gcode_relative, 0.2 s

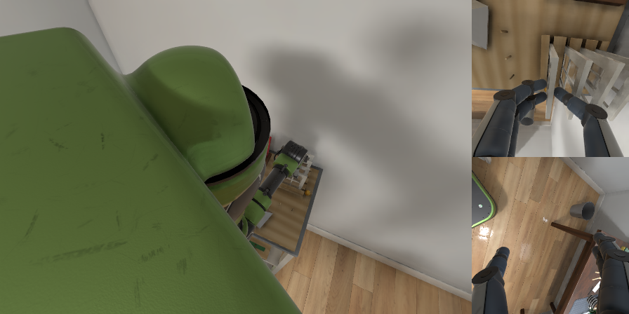R 340 -317 110, 40 -15 -90, 85 -31 43, 126, tips 0 -75 146, 12 74 147, -12 74 147. L 502 441 158, 12 -8 -99, 74 67 4, 9, tips 0 13 145, 12 -14 146, -12 -12 147. Base. Head 68 55. Camera 60 68 998, 22 54 -82, 93 -38 0

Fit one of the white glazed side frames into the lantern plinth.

T2 G91 G1 X0.0 Y0.0 Z0.0 A0.0 B0.0 C0.0 S0.8
T2 M100 (thumb) 0.0 -2.7 0.0
T2 M100 (index) 0.0 2.5 0.0
T2 M100 (middle) 0.0 3.0 -0.4
